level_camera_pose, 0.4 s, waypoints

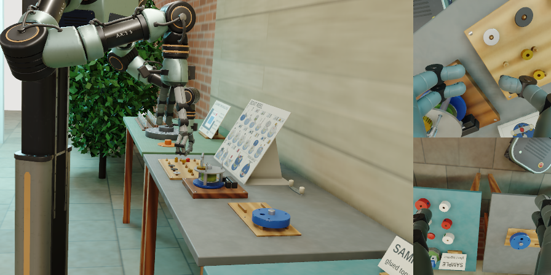R -64 170 1101, 3 100 0, -36 1 93, 126, tips 0 -75 146, 12 74 147, -12 74 147. L -56 416 1911, -1 100 0, 35 1 94, 37, tips 0 27 129, 12 -27 130, -12 -26 130. Base. Camera 519, 1 18 98, 100 -7 0
R484542525503600500464501593126t500500500i500500500m500500500 L486604728499600500535501594037t500500500i500500500m500500500 B500500500

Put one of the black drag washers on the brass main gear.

L475617750500600500534500594034t500498500i500501501m500501501
